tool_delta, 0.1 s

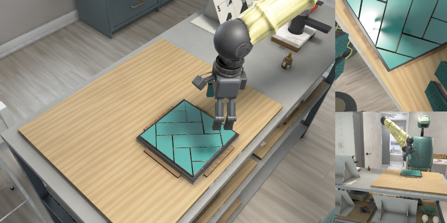R 149 651 589, -1 100 0, -4 0 100, 109. Base. Camera 1675, 1 74 67, 100 -2 0

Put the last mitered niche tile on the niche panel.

R474532467500499500503 B500500500
